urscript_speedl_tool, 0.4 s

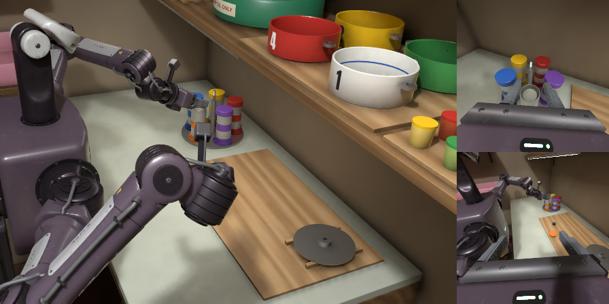R -50 500 798, -22 36 91, 97 0 23, 110. L -58 678 1498, 63 43 64, 71 0 -70, 48. Base. Camera 827, 3 50 87, 100 -5 0

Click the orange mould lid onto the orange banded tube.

speedl(in_tool([0.000, 0.000, 0.000, 0.00, 0.00, 0.00]), a=5) # right
rq_move(0) # right
speedl(in_tool([-0.043, 0.163, -0.098, -0.37, -0.17, 0.19]), a=5) # left
rq_move(95) # left
set_base([0.000, 0.000, 0.000])
